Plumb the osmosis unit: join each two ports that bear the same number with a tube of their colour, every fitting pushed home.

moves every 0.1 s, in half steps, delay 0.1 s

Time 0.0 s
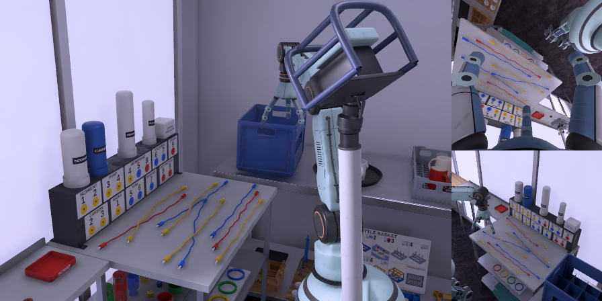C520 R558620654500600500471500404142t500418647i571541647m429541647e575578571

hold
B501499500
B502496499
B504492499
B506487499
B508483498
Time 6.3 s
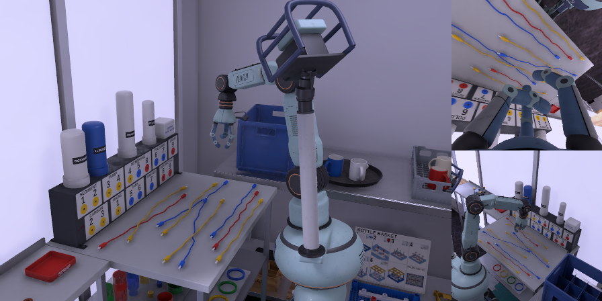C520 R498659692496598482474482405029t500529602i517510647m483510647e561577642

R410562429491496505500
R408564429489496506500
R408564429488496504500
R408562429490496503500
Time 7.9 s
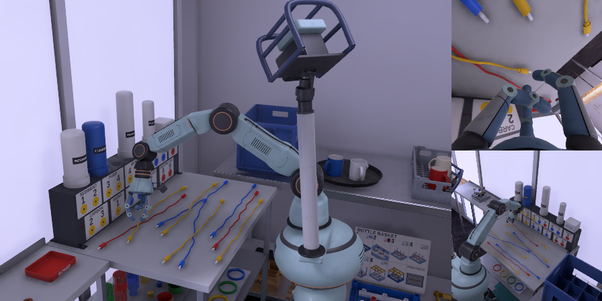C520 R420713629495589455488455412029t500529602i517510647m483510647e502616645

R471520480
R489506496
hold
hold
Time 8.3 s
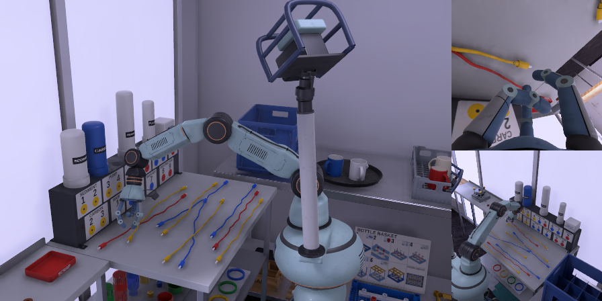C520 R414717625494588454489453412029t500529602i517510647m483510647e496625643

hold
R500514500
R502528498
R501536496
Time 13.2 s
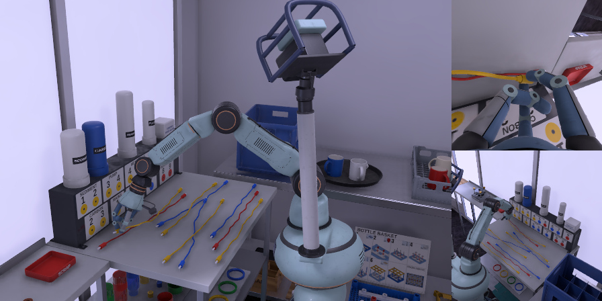C520 R406717618459588477433454442018t500529602i512500644m488501644e503612633

R479496481505556503500
R477498483504556501500
R476498486506558501500
R472498488506560501500
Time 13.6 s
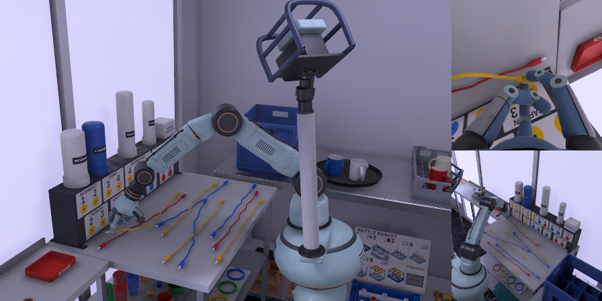C520 R401716614453588499415454474018t500529602i512500644m488501644e503613625

R471500492506562501500
R467504499506558501500
R466508505506548501500
R470512513504534499500
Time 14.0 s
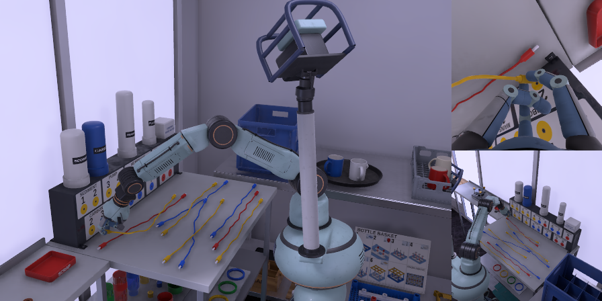C520 R395716613457587523412454511018t500529602i512500644m488501645e498623617

R473514522502516500500
R481512521
R492506511
R498500502500500502500
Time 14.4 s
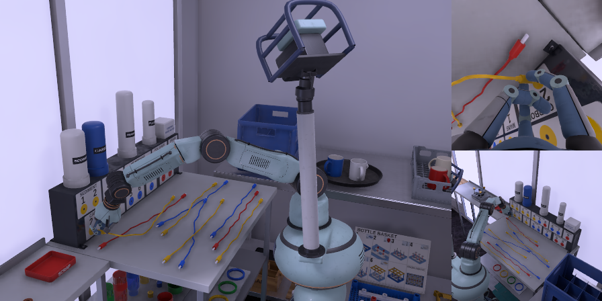C520 R389719617462587531414454524018t500529602i512500644m488501644e493633615

hold
R500500498
hold
hold
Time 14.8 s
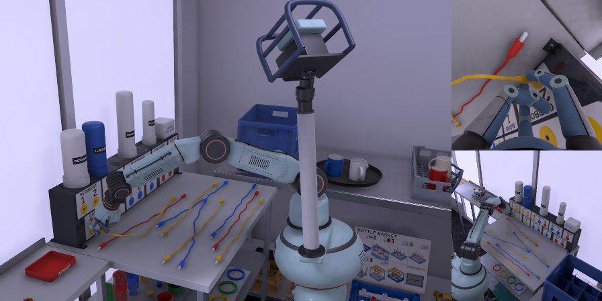C520 R389719618461587531415453524018t500529602i512500644m488501644e493633615

hold
R495502505500502500500
R490506512500504500500
R488508514500504500500
R488506512500504502500
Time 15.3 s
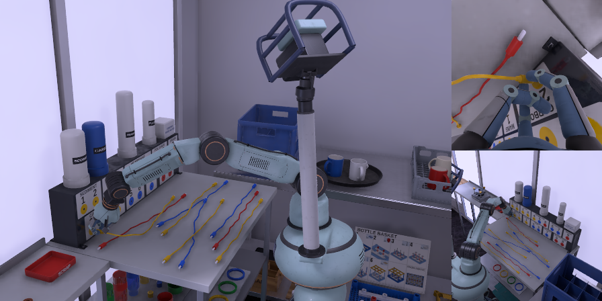C520 R388720619462587531415454525018t500529602i512500644m488501644e492635616

R492506511
R494506511
R491504509
R491502507
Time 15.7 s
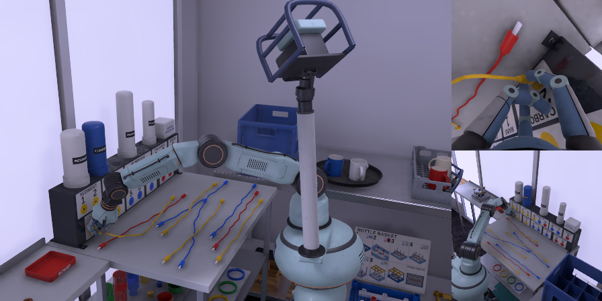C520 R386721621462587532416453526018t500529602i512500644m488501644e491638616

R493502505
R494500501
R496500501
hold
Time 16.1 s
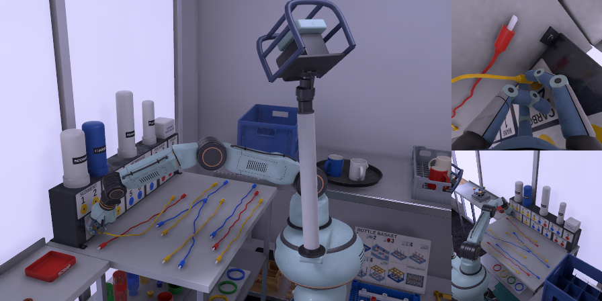C520 R384721622462587532416453526018t500529602i512499644m489499644e490640617

hold
hold
hold
R492500503498500502500
R487500506492500503500
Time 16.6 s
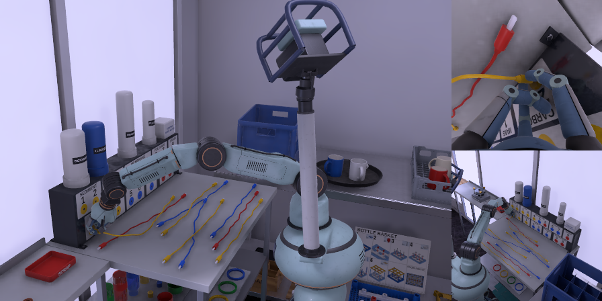C520 R384721622462587532416453526018t500529602i512499644m489499644e490641617

R487500508484500504500
R491500507479500507500
R495502507475500510500
R497500507477500510500
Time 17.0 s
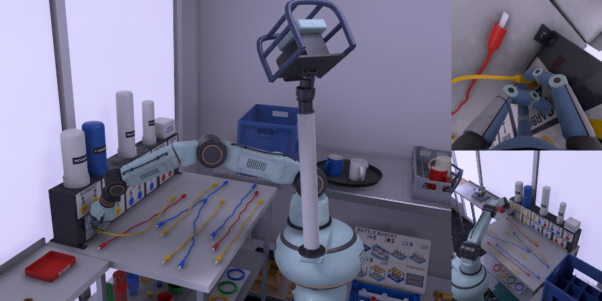C520 R383721623459588524418453531019t500529602i512496643m488497643e490638620

R497500505494500503500
R496502499514500496500
R495504495521500493500
R495502497523500490500
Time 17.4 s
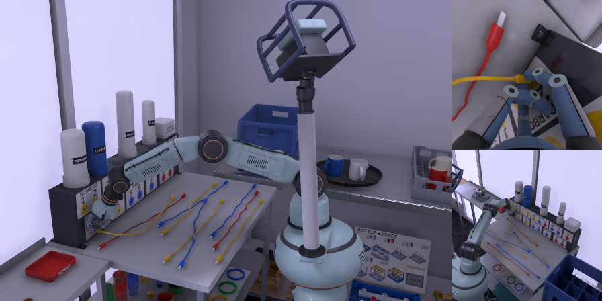C520 R382721623457588520419452533019t500529602i512496643m489497643e491636621

R495502497525500490500
R495502497521500493500
R496502501504500499500
R499500504483500507500
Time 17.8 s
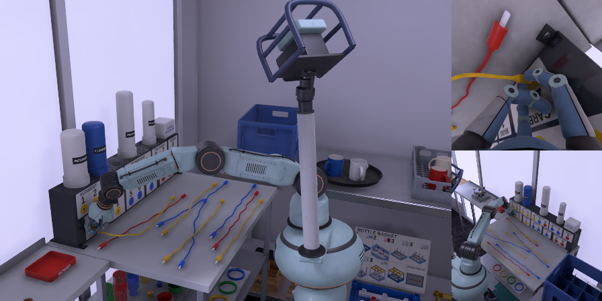C520 R382721623463586534415453525019t500529602i512496643m489497643e489645616

R499500506473500510500
R499500506473500510500
R499502504483500507500
hold
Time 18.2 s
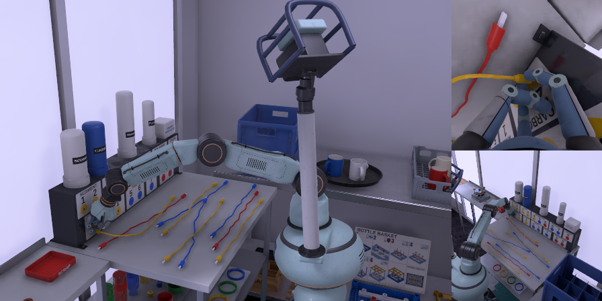C520 R382721623457588521418453533019t500529602i512497643m489497643e490637621

hold
hold
hold
Ri510506499m490506499
hold
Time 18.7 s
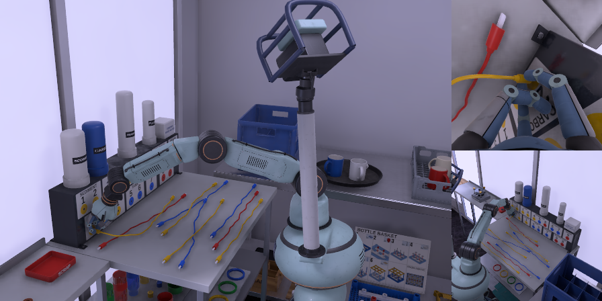C520 R382721623456588519419453534019t500529602i512497643m489497643e491636622

Ri510506499m490506499
Rt500499500i511506499m489506499
Rt500498497i508504500m492504500
Rt500497497i508505501m495502501
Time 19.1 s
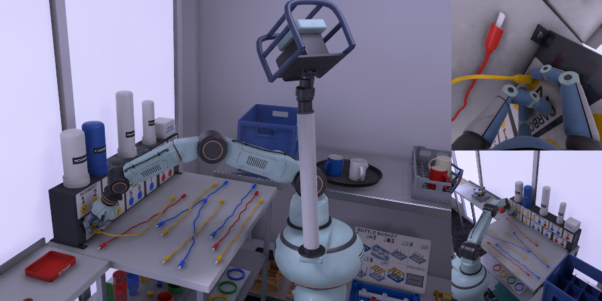C520 R382721623456588519419452534033t500528602i522503641m477504641e491636622

Rt500500501i509506503m498500501
Ri509508505m500500501
Ri507509505
Rt500501501i504510505
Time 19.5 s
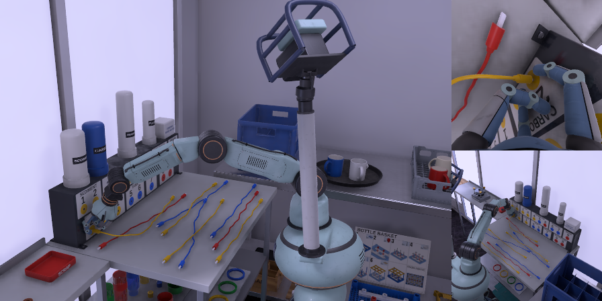C520 R382721623456588518419453534039t500528602i529504643m474505642e491636622

Ri500510504
Ri495509502
R496500501500502502500i491508499
R504504501504502512500i489506496
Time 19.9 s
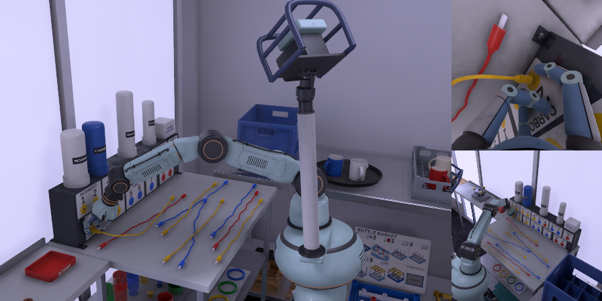C520 R383721623456588518419452533040t500528602i528506646m474505642e491636622

R516506500507500521500
R524508496510498525500i495503496
R527510490510496525500i501499500m502502501
R524510488510496523500i503499503m503504503
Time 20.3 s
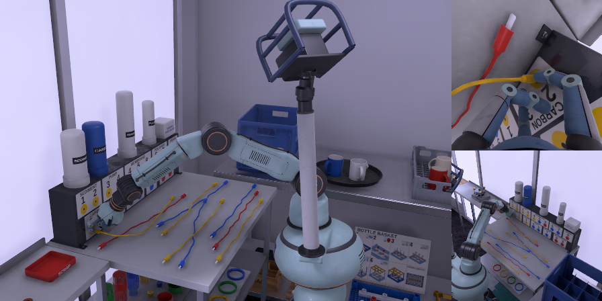C520 R386722623443579523427438529035t500529602i518511641m474505643e494628621

R521508491507498519500i502500503m503505503
R511504494504498512500i501501504m503504503
Rm502503502
Ri500501502
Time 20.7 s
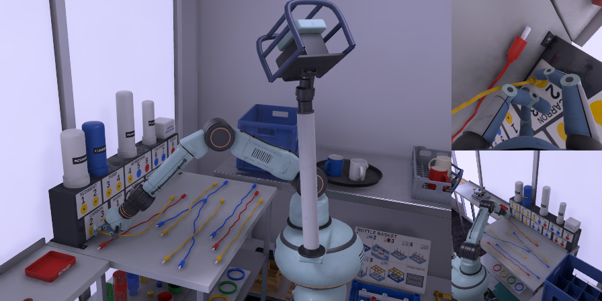C520 R389724621434571525434429524035t500528602i521511645m477511646e496624619

Ri500501501m501501500
Ri492496501m509496500
Ri485492494m515492494
Ri484491492m516491492
Ri484491491m516491491
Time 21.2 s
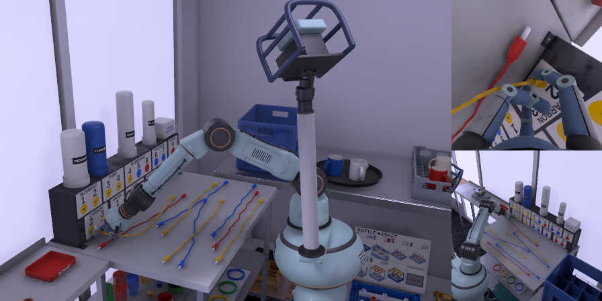C520 R389724621434571525434429524027t500528602i516509646m484509646e496624619

Ri485492490m515492490
Ri484494489m516494489
hold
Rt500500498i484497490m516496490
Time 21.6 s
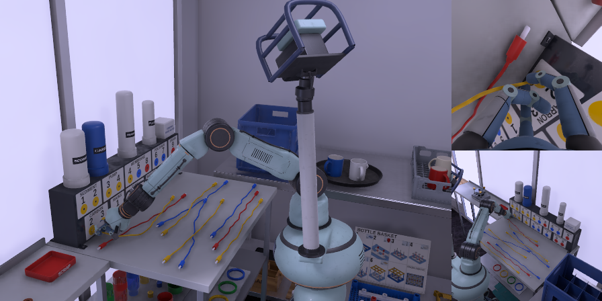C520 R389724621434571525434429525016t500528602i509502642m490503642e496624619

Ri485497491
Rm515497491
hold
hold
R496496501
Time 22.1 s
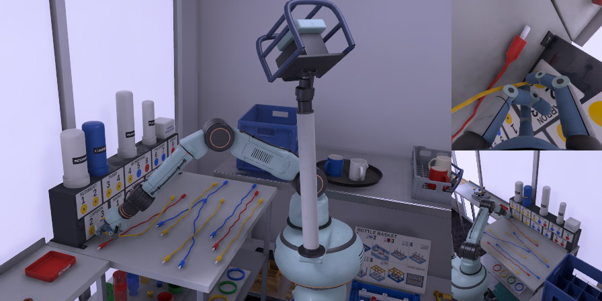C520 R389724621434571525434429525015t500528600i509502641m490502641e496624619

R490492503
R483492507
R475496510
R472498512
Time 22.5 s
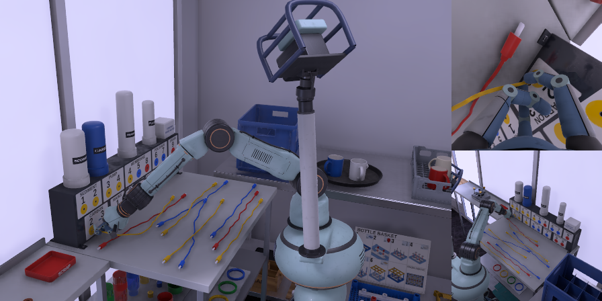C520 R387722622434571525433430524016t500528600i509497639m490497639e496625619

R468498513i486504495
R466498513t500499499i488505496m512505496
R466500515m512506497
R472498514
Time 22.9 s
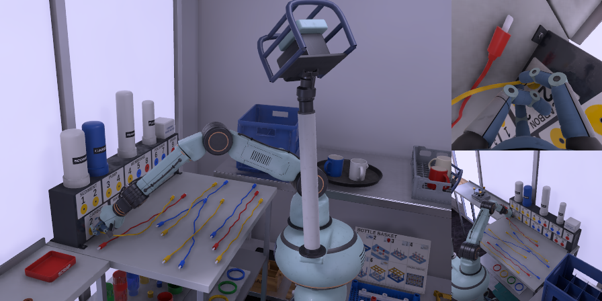C520 R383722623434571525433430525022t500528600i509489635m490489635e494628620

Rt500500501
R477500512
hold
hold
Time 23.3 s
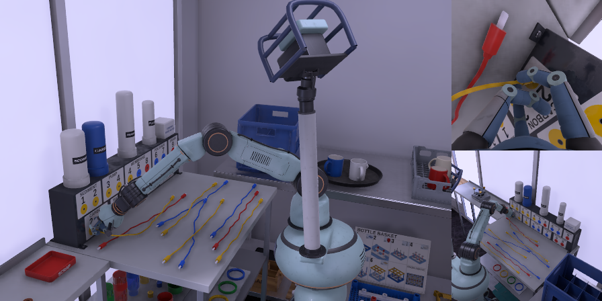C520 R383722623434571525433430525025t500528600i509486633m490486633e494629620

R493502505
R504504501
R514504498
R518502497
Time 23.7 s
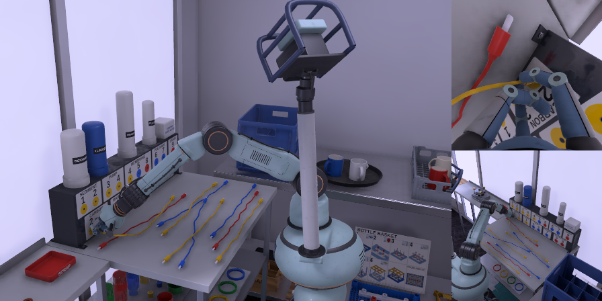C520 R384722623434571525433430524019t500528601i509491636m491491637e495627620

R512502498t500500499i487504495m511504496
Ri487501494
R502498502i487500494m511500495
Rt500500501i488501495m511501496
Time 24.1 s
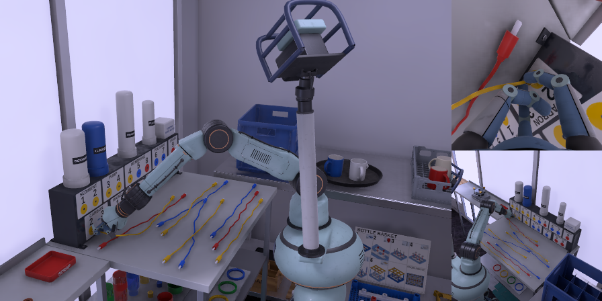C520 R386723622434571525434429525015t500528600i510498640m491498640e495625620

Ri507504502m493504502
Rt500501502i508504499m492504499
Ri508503499m492503499
Ri508504499m491504500
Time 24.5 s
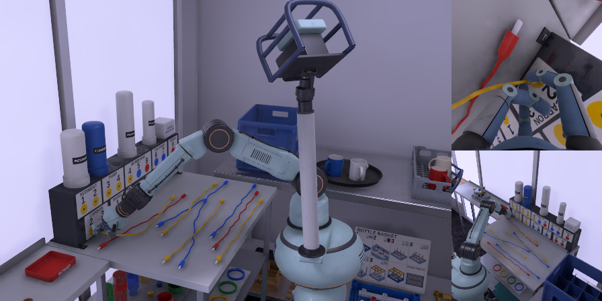C520 R386723622434571525434429524022t500528601i514501640m486501640e496625620

Rt500499498i506507504m495506504
Rt500499498i499506504m500505504
Ri495504503m504504503
Ri495502503m504502503
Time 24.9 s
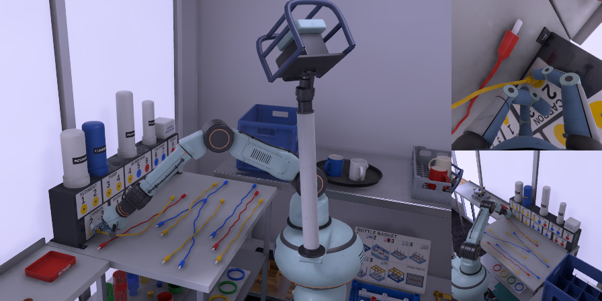C520 R386723622434571525434429525030t500528600i519507643m481507643e496625620

Ri498501503m502502503
Rt500500501i500501503
Rt500500502
Rt500501502
hold
R502496500
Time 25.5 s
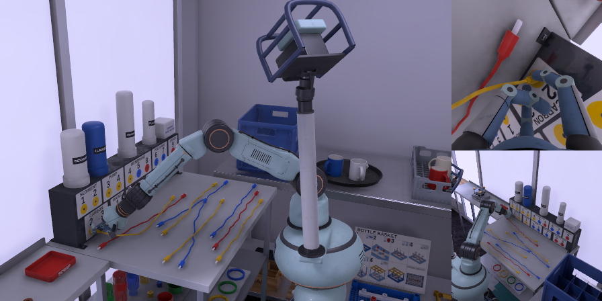C520 R386723622434571525434429525028t500528602i516509647m483509646e496625620

R516474500500504500500
R533452505500510498500
R550456537497524496500
R562474573495540493500
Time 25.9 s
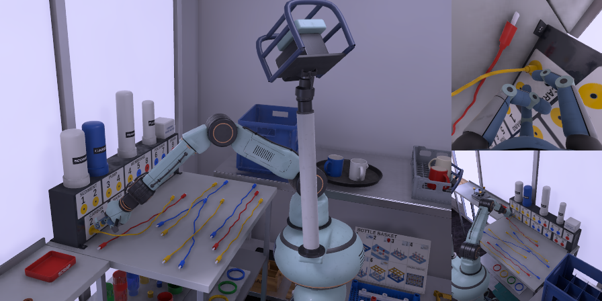C520 R391716624436571528435430529028t500529602i516509647m484509646e499620620

R565492593495550491500
R566502599495552491500
R566506601495550493500
R564506603495550493500
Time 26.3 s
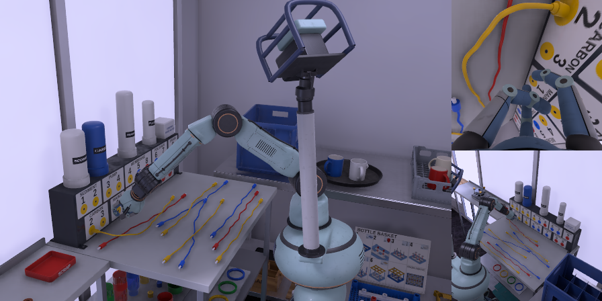C520 R406714644453576545446435553028t500529602i516509647m484509646e503613624

R564506603493552493500
R564506601493552493500
R564506601493550495500
R562506602491550495500
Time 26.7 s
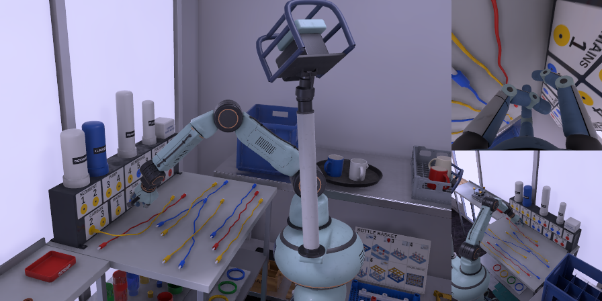C520 R421715666476580554468440574028t500529602i516509647m484509646e504610632

R564504603491550497500
R564504603491550497500
R564506603491550497500
R562506602492550499500
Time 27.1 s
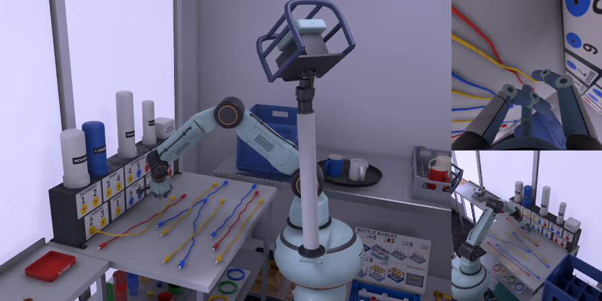C520 R437716689498585553497447585028t500529602i516509647m484509646e506610643

R560504598492548501500
R559504592492544501500
R548504576494534501500
R537502559496524501500
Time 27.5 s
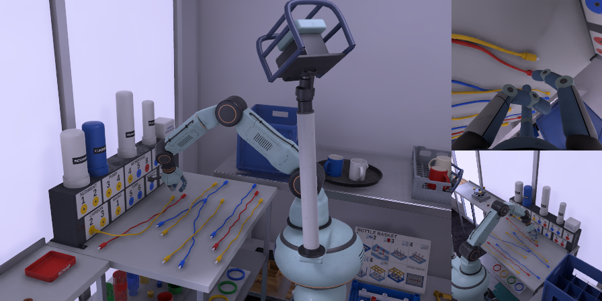C520 R450718710515588545527452584028t500529602i516509647m484509646e507612655

R521502533
R508500511500504500500
hold
R498500498
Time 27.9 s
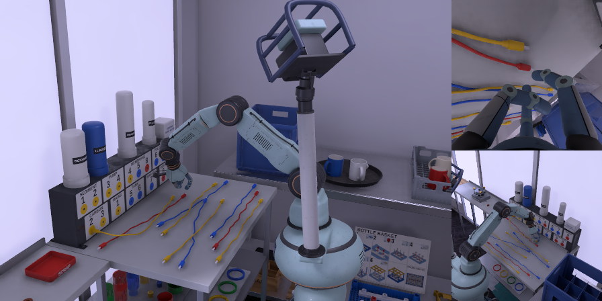C520 R455718716518589543534454582028t500529602i516509647m484509646e509613660

hold
hold
hold
R501516504
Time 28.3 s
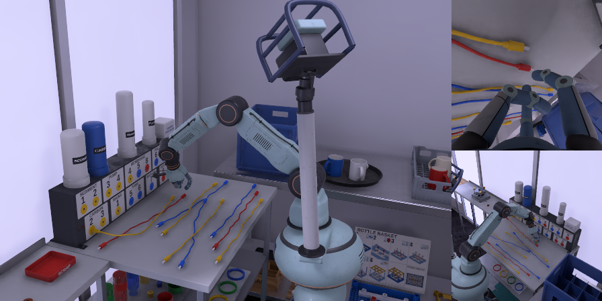C520 R454718716518589543534453582028t500529602i516509647m484509646e508613660

R501532508
R501538508
R501536504
R500530502
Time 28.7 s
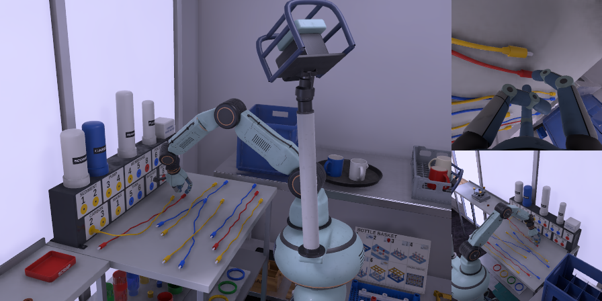C520 R455725717518588543534453582028t500529602i516509647m484509646e507616661

R500520500
R500512500
hold
hold
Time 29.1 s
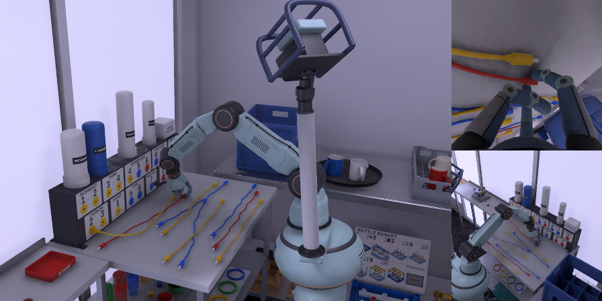C520 R455729717518588543534453582028t500529602i516509647m484509646e505618662

hold
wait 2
Ri491495500m509495500
Ri483490492m517491493
Ri483490492m517490492
